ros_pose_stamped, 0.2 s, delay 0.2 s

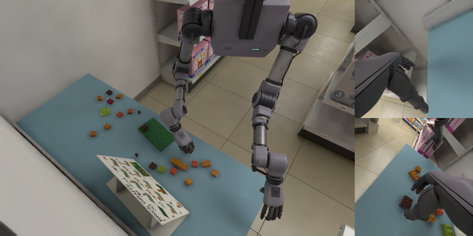R 333 -230 49, 2 3 -100, 65 76 3, 53, tips 15 12 124, 24 80 125, 5 81 125, -11 40 66, -27 38 60. L 621 140 103, 0 0 -100, -100 0 0, 96, tips 15 12 123, 26 -105 124, 5 -106 125, -16 -106 122, -40 -102 103. Base. Camera 963 -163 1121, -61 -10 -79, -12 99 -4
right_pose: {position: {x: 0.3332, y: -0.2302, z: 0.0495}, orientation: {x: 0.345, y: 0.938, z: 0.016, w: 0.006}}
right_gripper: {position: 0.0531}
right_thumb: {thumb_x: 0.0150, thumb_y: 0.0125, thumb_z: 0.1241}
right_index: {index_x: 0.0235, index_y: 0.0804, index_z: 0.1251}
right_middle: {middle_x: 0.0050, middle_y: 0.0808, middle_z: 0.1250}
right_ring: {ring_x: -0.0113, ring_y: 0.0401, ring_z: 0.0660}
right_little: {little_x: -0.0270, little_y: 0.0375, little_z: 0.0595}
left_pose: {position: {x: 0.6214, y: 0.1396, z: 0.1030}, orientation: {x: -0.707, y: 0.707, z: 0.000, w: 0.000}}
left_gripper: {position: 0.0960}
left_thumb: {thumb_x: 0.0150, thumb_y: 0.0120, thumb_z: 0.1231}
left_index: {index_x: 0.0259, index_y: -0.1054, index_z: 0.1244}
left_middle: {middle_x: 0.0050, middle_y: -0.1062, middle_z: 0.1253}
left_ring: {ring_x: -0.0161, ring_y: -0.1063, ring_z: 0.1217}
left_little: {little_x: -0.0397, little_y: -0.1020, little_z: 0.1032}
base: {forward: 0.0000, left: 0.0000, turn_left: 0.000}

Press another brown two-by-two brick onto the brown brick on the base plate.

right_pose: {position: {x: 0.3333, y: -0.2282, z: 0.0290}, orientation: {x: 0.346, y: 0.938, z: 0.016, w: 0.006}}
right_gripper: {position: 0.0378}
right_thumb: {thumb_x: 0.0150, thumb_y: 0.0217, thumb_z: 0.1241}
right_index: {index_x: 0.0225, index_y: 0.0716, index_z: 0.1251}
right_middle: {middle_x: 0.0050, middle_y: 0.0720, middle_z: 0.1250}
right_ring: {ring_x: -0.0115, ring_y: 0.0401, ring_z: 0.0661}
right_little: {little_x: -0.0273, little_y: 0.0375, little_z: 0.0596}
